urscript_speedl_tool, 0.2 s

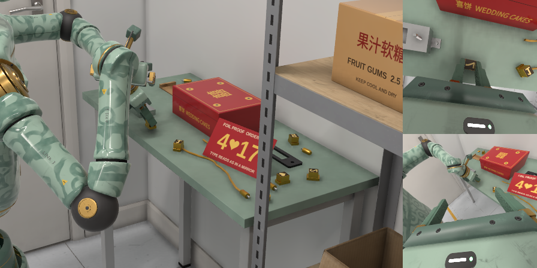R -165 511 1468, -1 45 89, 99 10 -4, 110. L -135 747 1785, 45 85 26, 48 2 -88, 23. Base. Camera 1581, 1 40 91, 100 -2 0

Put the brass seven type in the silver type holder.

speedl(in_tool([0.000, 0.000, 0.000, 0.00, 0.00, 0.00]), a=5) # right
rq_move(0) # right
speedl(in_tool([0.048, -0.050, -0.062, 0.21, -0.01, -0.36]), a=5) # left
rq_move(255) # left
set_base([0.000, 0.000, 0.00])
